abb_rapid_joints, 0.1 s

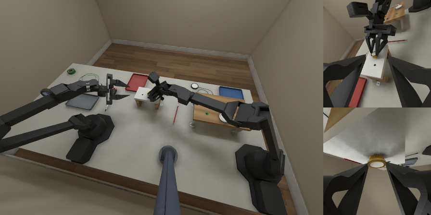R joints 68 44 56 -2 29 4, 328 183 903, 31 71 -63, -91 41 2, 34. L joints 19 -50 153 66 41 69, 243 276 987, 43 -79 -44, -86 -22 -46, 42. Camera -93 15 1434, 52 11 -85, 22 -98 0
T_ROB_R: MoveAbsJ [68.0,44.1,55.8,-2.3,29.0,4.1], vmax, fine, tool0;
T_ROB_R: g_MoveTo 33.7;
T_ROB_L: MoveAbsJ [19.4,-49.9,153.4,65.6,41.0,68.8], vmax, fine, tool0;
T_ROB_L: g_MoveTo 42.3;

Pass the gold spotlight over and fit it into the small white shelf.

T_ROB_R: MoveAbsJ [68.0,44.9,54.0,-2.4,31.4,4.1], vmax, fine, tool0;
T_ROB_R: g_MoveTo 23.7;
T_ROB_L: g_MoveTo 42.2;
